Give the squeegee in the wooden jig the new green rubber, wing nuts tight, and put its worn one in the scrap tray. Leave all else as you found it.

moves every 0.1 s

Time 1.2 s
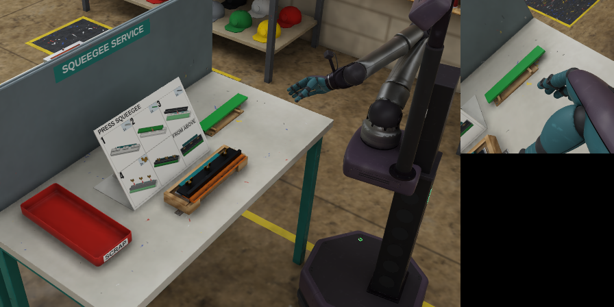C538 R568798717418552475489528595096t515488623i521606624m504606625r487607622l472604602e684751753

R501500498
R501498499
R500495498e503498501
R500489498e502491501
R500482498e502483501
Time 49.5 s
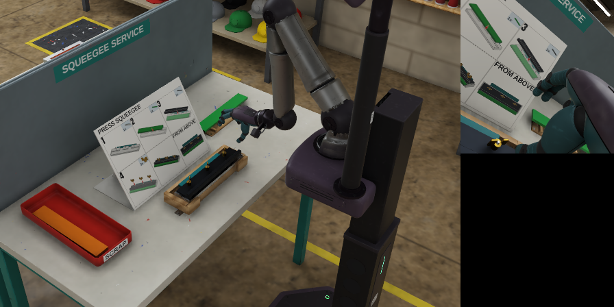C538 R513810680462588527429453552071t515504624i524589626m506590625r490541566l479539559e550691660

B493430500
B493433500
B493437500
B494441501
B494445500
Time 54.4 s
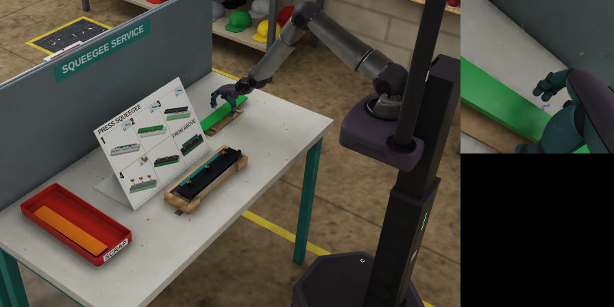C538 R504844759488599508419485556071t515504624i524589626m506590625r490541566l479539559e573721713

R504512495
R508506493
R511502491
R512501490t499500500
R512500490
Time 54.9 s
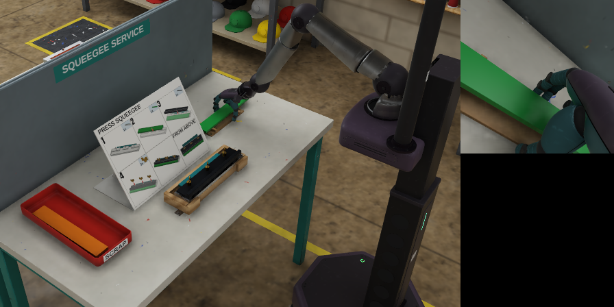C538 R507847757489599508419486557070t515504624i524590626m506590625r490541566l479539559e572722713

R512500490
R511500490
R512500490
R511500490
R511500490
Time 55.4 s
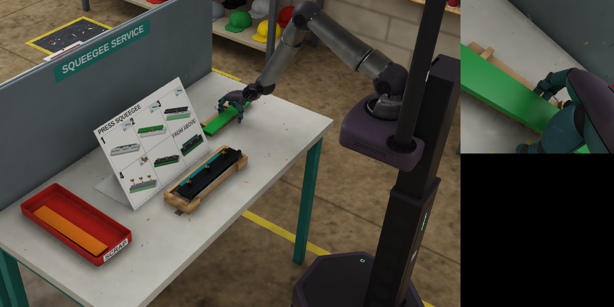C538 R512847754488599508419486557070t515504624i524590626m506590625r490541566l479539559e573719712

R508501492
hold
hold
hold
R498492500501500501500t500506500i500495500m500494500
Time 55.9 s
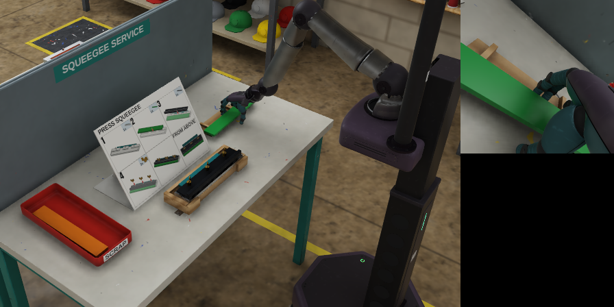C538 R514847752489599508419486557070t515504624i524589626m506590625r490541566l479539559e573718712

R496486500502500503500t500512500i500489500m500488500
R498485498505500508500t500512500i500489500m500488500
R502491494509499513500t500511500i500489500m500488500
R506497492511499517500t500510500i500489500m500490500
R507500491512499518500i500494500m500495500
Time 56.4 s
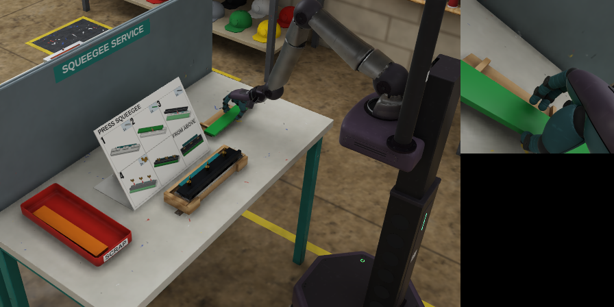C538 R514843752473595518422468553035t515521625i524572626m506571625r490541566l479539559e574718712

R508501491512500519500t500503500i500496500m500497500
R508501491513500519500i500497500
R508502491513500519500t501510498i499493499m500494499r500500498l500500499
R508503491513500519500t500501500i500500499m500499500r500499500l500500501
R507504491513499519500i500502500l500500501
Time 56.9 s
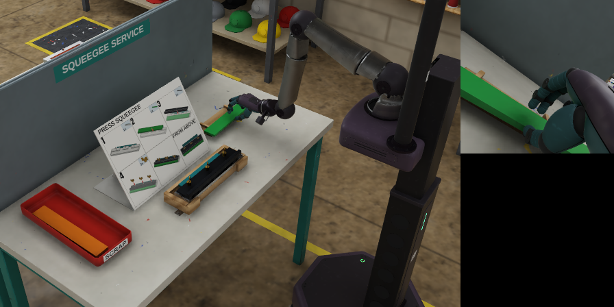C538 R516842749449579535435439545025t515527624i523567625m506568625r490540565l479539559e572729716

R506506492512499519500
R504509494511499517500
R502511497510500515500
R499511499508500512500
R496508501506500508500
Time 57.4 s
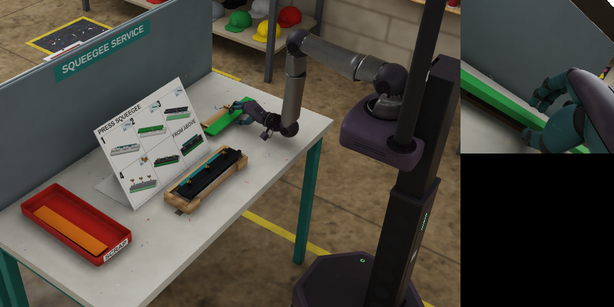C538 R516845748435561544449421534029t515525624i523569625m506569625r490540566l479539560e570747718

R494505503503500505500
R492502504
R492501504
R492501504
R495501502
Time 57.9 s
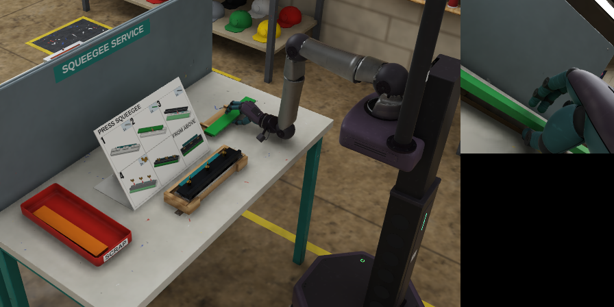C538 R513846751432557546453418532029t515525624i523569625m506569625r490540566l479539560e570752718

hold
R499500499
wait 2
R500498499t500505500i500495500m500496500
R500496499
R500494499t500501500i500495500m500495500
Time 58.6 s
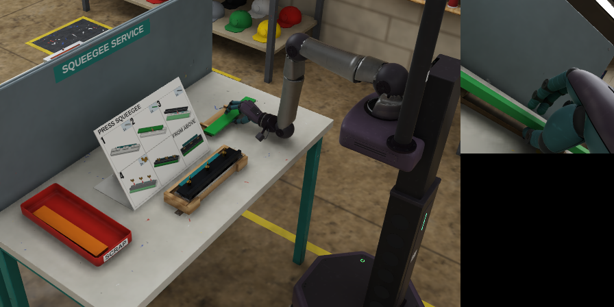C538 R512845751432558546452418532024t515526625i523565625m506565625r490540566l479539560e570751718

R499493499i500495500m500495500
R499493499i500495500m500495500
R500494499i500494500m500495500
Ri500494500m500495500
R501498498i500494500m500495500
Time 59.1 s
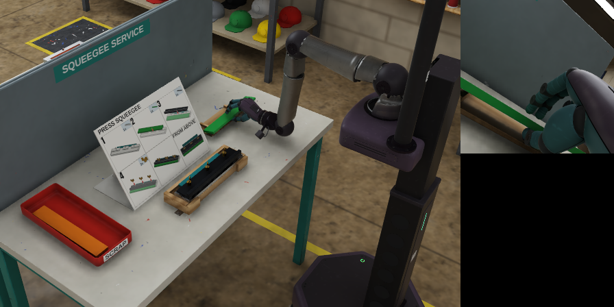C538 R512843751432557546452418532018t515525625i524557626m506558625r490540566l479539560e570749718

Ri500494500m500495500
R500499498i500495500m500495500
Rm500495500
Rt501515496i499494497m500496497r500501499l500500499
Rt503532489i497487493m499490493r500501498l500500497
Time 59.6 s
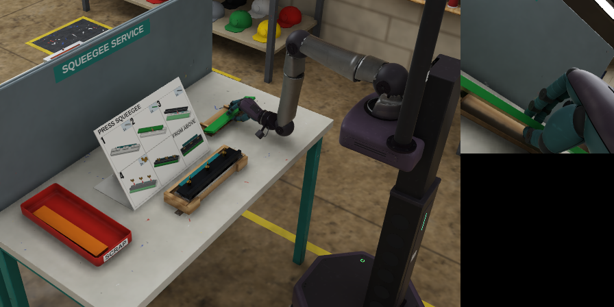C538 R512843751432557546452418532008t515527624i523550625m506551625r490540565l479539560e570748718

R500498499t506544479i495481489m499484489r500500497l501500497
R501488499t506544476i493478487m499482488r500500497
R502476498500500499500t506544476i492476487m499480487r500500497l501501497
R507463495498500497500i493475486r500500497
R513457490496501494500r500500497l500500498
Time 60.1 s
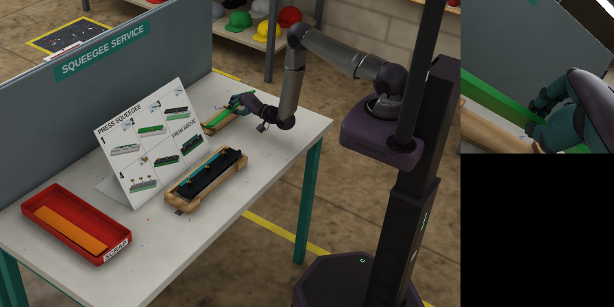C538 R512836751433558545451419533003t514533623i523551625m506551624r490540561l479540555e570741718

R522454484494501490500m498479486r500500497l500500498
R528454480492501487500
R532454477490501485500r500501498l500501498
R534454476489501485500
R534454476489501485500
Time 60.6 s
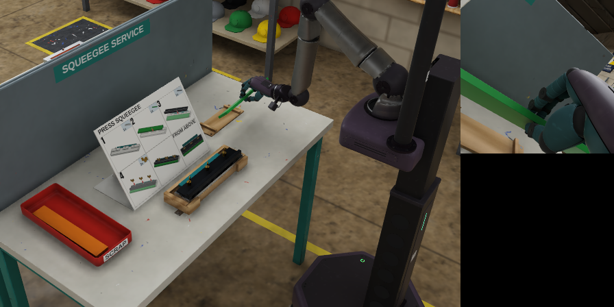C538 R526815742447576537437436544003t514533623i524550625m506551624r491541557l479540552e578709712

R532457477490501485500i492475485r499501499l500501499
R523470483493501489500
hold
R504496496r500501499
hold
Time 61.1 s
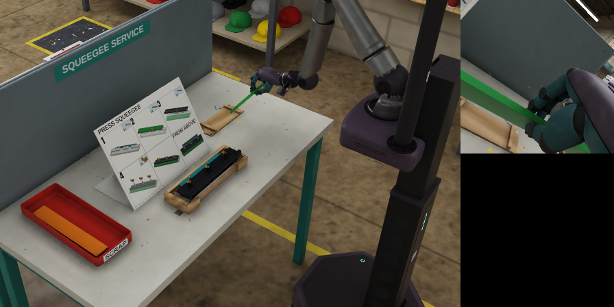C538 R533806737457585531431447549003t514533623i524550625m506551624r490542556l478541551e589690703

hold
hold
B498505500
B494513500
R499500496 B490523500
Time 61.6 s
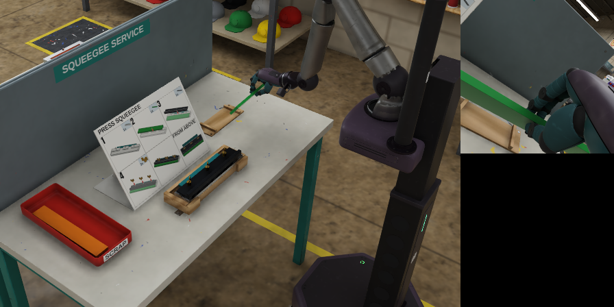C538 R533806734457585531431447549003t514533623i524550625m506551624r490543556l478541551e588690700

B486532500
B483541500
B480548500
B477554501
B474559501
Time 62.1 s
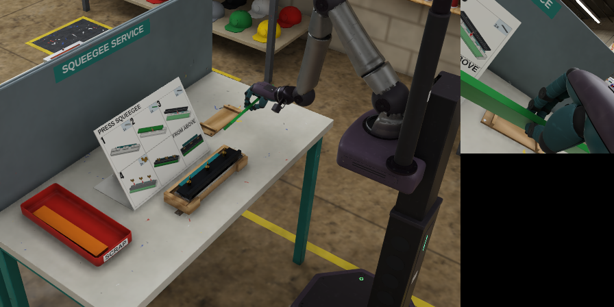C538 R527806708457585531431447549003t514533623i524550625m506551624r490543556l478541551e583690676

Rt508542477i492474485m498479485 B473562500
B473564500
B473567499
B469565501
B467561501
